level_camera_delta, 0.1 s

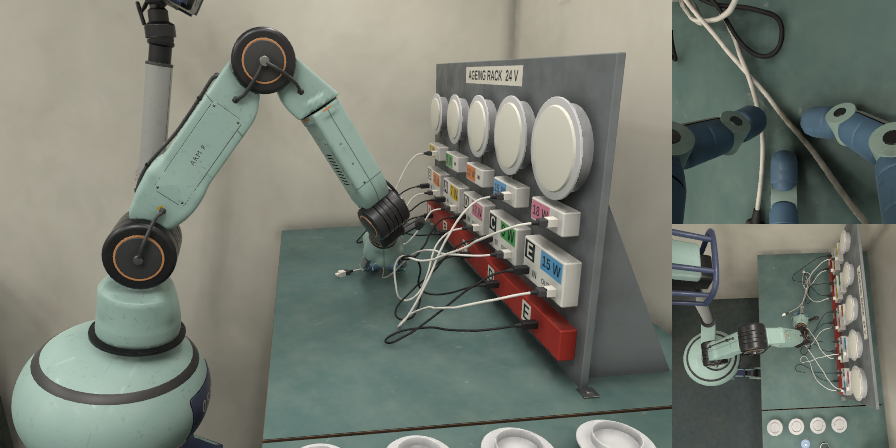R 93 429 1113, 6 67 74, -4 74 -67, 25, tips 0 -21 147, 18 10 146, -18 10 146. Base. Camera 1252, -1 29 96, 100 4 0

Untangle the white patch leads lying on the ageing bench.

R500504499500500500501i500500500m500500500 B500500500
